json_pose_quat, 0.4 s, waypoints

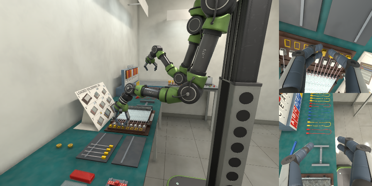R 445 -562 370, -1 -63 -78, -100 -7 7, 62, tips 0 -40 146, 12 39 146, -12 39 147. L 545 87 67, 0 0 -100, 98 18 0, 14, tips 0 16 145, 12 -15 147, -12 -15 146. Base. Camera 258 905 481, 20 -95 -24, -98 -20 0
{"right": {"position": [0.445, -0.562, 0.370], "rotation": [0.250, 0.698, -0.635, 0.219], "gripper": 0.062, "thumb": [0.000, -0.040, 0.146], "index": [0.012, 0.039, 0.146], "middle": [-0.012, 0.039, 0.147]}, "left": {"position": [0.545, 0.087, 0.067], "rotation": [0.001, -0.638, -0.770, 0.002], "gripper": 0.014, "thumb": [0.000, 0.016, 0.145], "index": [0.012, -0.015, 0.147], "middle": [-0.012, -0.015, 0.146]}, "base": [0.000, 0.000, 0.000]}

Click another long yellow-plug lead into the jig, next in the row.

{"right": {"position": [0.446, -0.562, 0.370], "thumb": [0.000, -0.040, 0.145]}, "left": {"position": [0.547, 0.166, 0.069], "rotation": [-0.002, -0.350, -0.937, 0.000], "gripper": 0.015, "middle": [-0.012, -0.016, 0.146]}}
